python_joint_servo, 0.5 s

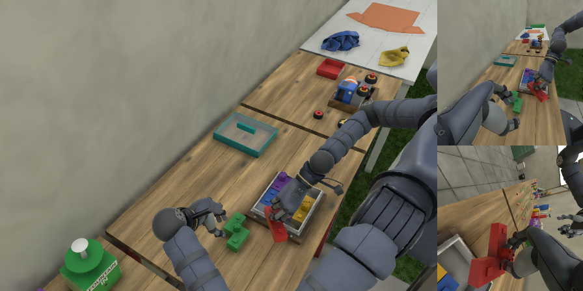R joints 49 29 -91 118 31 -45 -21, 366 68 122, 50 15 -86, -30 95 0, 20, tips 15 28 124, 23 64 125, 6 63 125, -10 42 56, -22 42 51. L joints 9 60 -1 104 106 -85 -18, 401 301 264, -39 -37 -84, -69 73 0, 34, tips 15 -22 124, 24 -71 125, 6 -71 125, -10 -41 65, -21 -39 60. Torso joints 791. Base. Camera 50 727 1054, 48 -56 -67, -75 -67 2
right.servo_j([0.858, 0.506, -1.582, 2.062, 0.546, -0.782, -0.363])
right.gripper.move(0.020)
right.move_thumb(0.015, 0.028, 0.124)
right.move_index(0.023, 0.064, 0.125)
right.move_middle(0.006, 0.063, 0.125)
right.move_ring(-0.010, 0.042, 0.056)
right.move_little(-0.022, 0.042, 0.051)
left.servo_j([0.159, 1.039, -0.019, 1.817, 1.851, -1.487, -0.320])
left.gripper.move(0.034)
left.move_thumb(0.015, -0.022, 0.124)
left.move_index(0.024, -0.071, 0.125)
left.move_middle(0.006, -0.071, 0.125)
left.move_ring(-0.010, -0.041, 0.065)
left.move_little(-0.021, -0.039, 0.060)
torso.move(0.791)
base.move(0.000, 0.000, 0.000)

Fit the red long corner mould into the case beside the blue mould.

right.servo_j([1.227, 0.557, -1.897, 1.968, 1.253, -0.443, -0.999])
right.gripper.move(0.006)
right.move_thumb(0.016, 0.052, 0.116)
right.move_index(0.022, 0.054, 0.121)
right.move_middle(0.005, 0.051, 0.120)
right.move_ring(-0.011, 0.043, 0.056)
right.move_little(-0.021, 0.042, 0.051)
left.move_index(0.024, -0.072, 0.125)
